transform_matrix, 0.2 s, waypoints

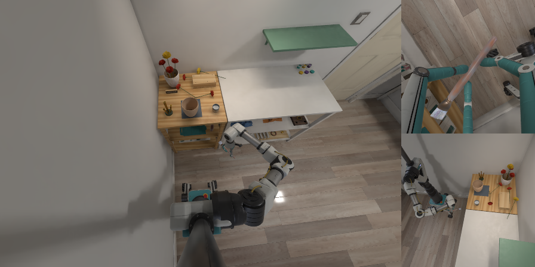R 426 -291 666, -16 -16 -97, -54 84 -4, 30, tips 0 -5 198, 25 15 199, -26 14 200. Base. Camera 102 -13 1804, 42 -3 -91, -8 -100 0
matrix: -0.823 -0.543 -0.165 0.426 -0.522 0.838 -0.155 -0.291 0.222 -0.042 -0.974 0.666; gripper: 0.030; thumb: 0.000 -0.005 0.198; index: 0.025 0.015 0.199; middle: -0.026 0.014 0.200
base: 0.000 0.000 0.000

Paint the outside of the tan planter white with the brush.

matrix: -0.824 -0.543 -0.163 0.426 -0.522 0.839 -0.155 -0.291 0.221 -0.042 -0.974 0.690; gripper: 0.027; thumb: 0.000 0.012 0.191; index: 0.023 0.001 0.197; middle: -0.025 0.001 0.198
